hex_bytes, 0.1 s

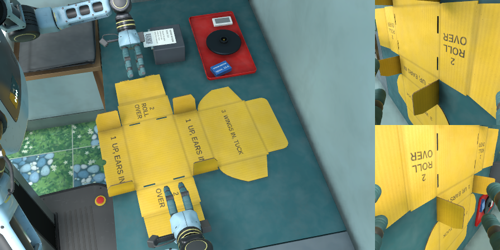R -30 911 363, -21 63 75, -17 -78 61, 103, tips 18 -63 130, 19 56 131, -19 56 131, -19 -63 130. L -171 915 822, 19 65 -74, -17 76 63, 112, tips 19 74 128, 19 -65 131, -19 -65 131, -19 72 129. Base. Camera 1022, -1 83 56, 100 1 0

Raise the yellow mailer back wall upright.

7B685C8428C88057FF1C78008008008008008008008008008008008008147788857267FE7FF000800800800800800800800800800800800800800800800
